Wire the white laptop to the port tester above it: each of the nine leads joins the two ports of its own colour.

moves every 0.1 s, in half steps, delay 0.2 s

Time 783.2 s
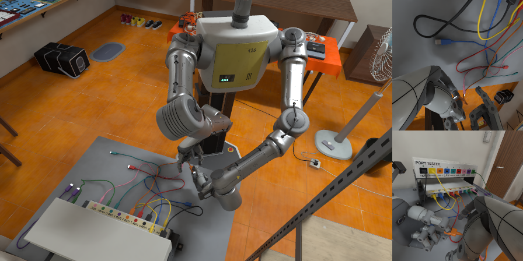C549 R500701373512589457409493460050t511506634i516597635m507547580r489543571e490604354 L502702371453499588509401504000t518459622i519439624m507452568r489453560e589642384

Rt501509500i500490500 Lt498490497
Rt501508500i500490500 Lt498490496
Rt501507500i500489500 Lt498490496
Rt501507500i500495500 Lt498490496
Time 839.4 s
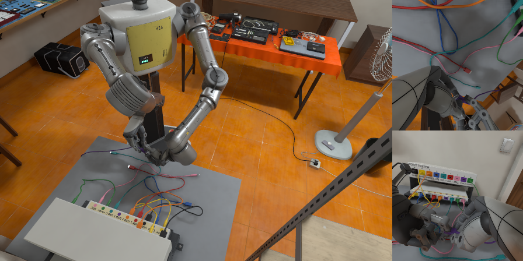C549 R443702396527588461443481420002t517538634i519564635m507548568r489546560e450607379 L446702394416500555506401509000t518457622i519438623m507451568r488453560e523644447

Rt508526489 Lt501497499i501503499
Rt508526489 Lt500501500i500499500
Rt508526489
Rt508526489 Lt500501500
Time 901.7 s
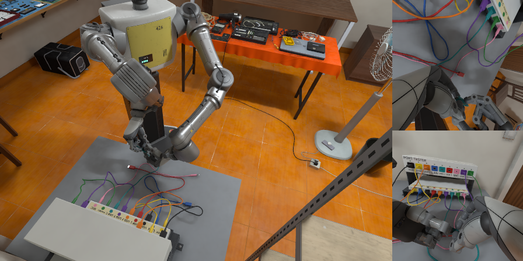C549 R444703396532589468439493421000t518540623i519562623m507548568r489547560e454598383 L447703394418503557518407532000t518459622i519440624m507453578r489456569e530647451

Rt499506498 Lt501490496i502510495m500500497r500500497
Rt499506498 Lt501491496m500500497r500500497
Rt499506497 Lt500491497m500500497r500499497
Rt499506497 Lt500491497m500500497r500499497
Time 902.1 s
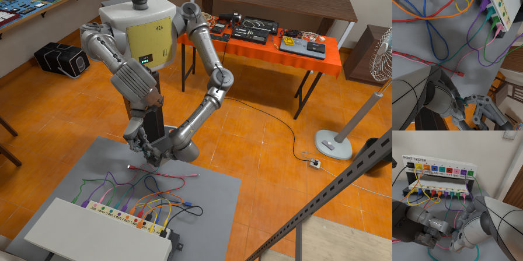C549 R444703396532589468439493421000t518540623i519562624m507548568r489547560e454597383 L447703394418503557518407532000t518459622i519440623m507453574r489456566e530647451

Rt499506497 Lt500491497m500500497r500499497
Rt499506498 Lt500490496m500499497r500499498
Rt500504498i501496498 Lt500490496r500499498
Rt500501500i500499500 Lt500490496m500499498r500498499
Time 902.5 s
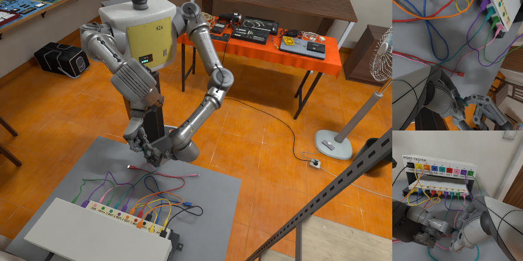C549 R444703396532589468439493421000t518540623i519562623m507548568r489547560e454598383 L447703394418503557518407532000t518459622i519440623m507453570r489455562e530647451

Rt500499500i500501500 Lt500491496m500499499
Lt500491496
Rt500499500i500502500 Lt500491497
Rt500498500 Lt500491497
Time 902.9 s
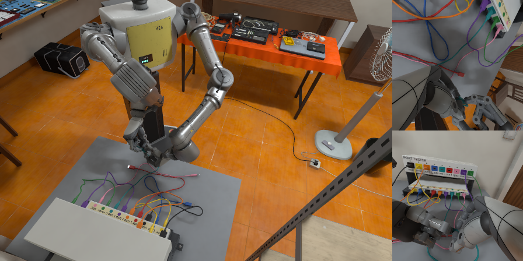C549 R444703396532589468439493421000t518539623i519562624m507548568r489547560e454598383 L447703394418503557518407532000t518459621i519440623m507452568r489453560e530647451

Rt499496500i499504500 Lt500491497
Rt499493500i499506500m500499504r500498503 Lt500490496
Rm500499506r500497507 Lt500490496
Rm500500506r500497507 Lt500491496
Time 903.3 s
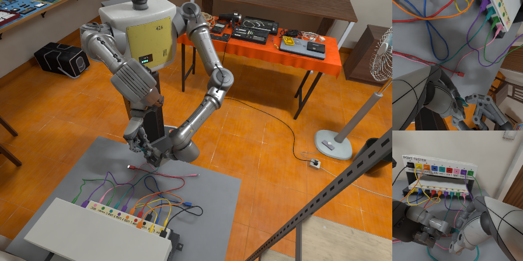C549 R444703396532589468439493421005t517536623i519566624m507548568r489547561e454598383 L447703394418503557518407532000t518459622i519440623m507452568r489453560e530647451

Rm500500507r500499506 Lt500491497
Rm500500506r500500504 Lt500491497
Lt500491497
Lt500490496
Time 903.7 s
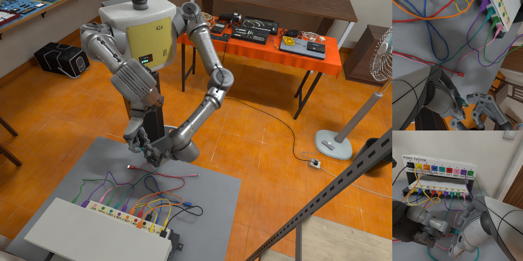C549 R444703396532589468439493421011t516531623i518570624m507547577r489543569e454598383 L447703394418503557518407532000t518459622i519440623m507452568r489453560e530647451

Rr500500501 L500498504505500498500t500490496
R496498505500502500500 L501498503529500485500t500490496
R493496506500504500500 L499496502547500475500t500491496
R490496507500504500500m500500501 L497496501536500479500t500491496
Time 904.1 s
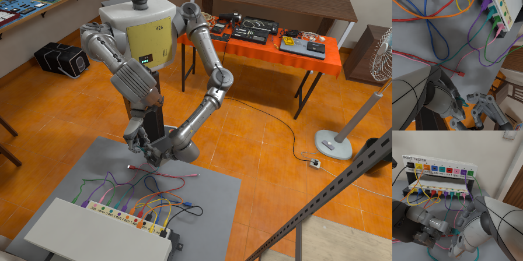C549 R444703396532589468439493421011t516531623i518570624m507547580r489544571e454598383 L447703394418502557517406529000t518459622i519440623m507452568r489453560e529647451

R492496507500504500500 Lt500491497
Lt500490497
Lt500490497
R501498503 Lt500490496
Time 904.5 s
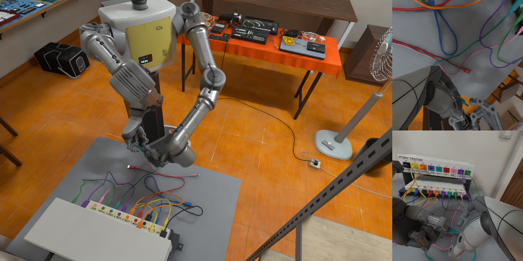C549 R442702396531589467437494423011t516531623i518570624m507547580r489544571e454598383 L446703394418500557506401509000t518459622i519440623m507452568r489453560e521643446

Lt500490496
Lt500490496
Lt500491496
Lt500491496
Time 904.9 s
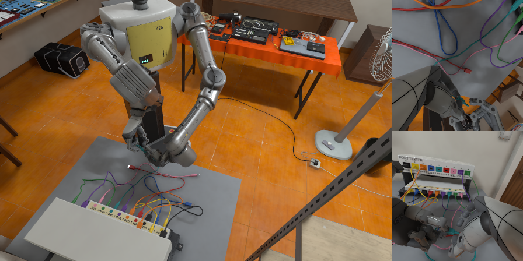C549 R442702396531589467437493423011t516531623i518570624m507547580r489544571e454598383 L447703394418500557506401509000t518459622i519440623m507452568r489453560e520643446

L501498503t500491496
L499498502t500490497
Lt500490497
Lt500490497
Lt500490496
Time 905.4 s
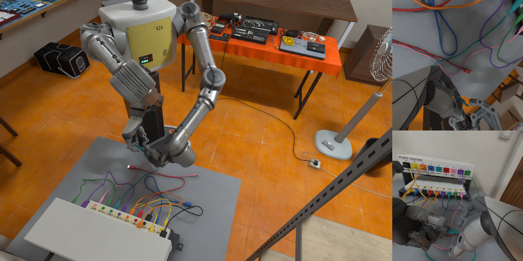C549 R442702396531589467437493423011t516531623i518570624m507547580r489544571e454598383 L446703394418500557506401509000t518459622i519440623m507452568r489453560e520643446

Rt500499501i499502502 Lt500490496
Rt498492507i498512509 Lt500490496
Rt495477512i498527512 Lt500490496
Rt494467509i499533507 Lt500490496
Rt495469502i501526500 Lt500490496
Ri501514498 Lt500490496
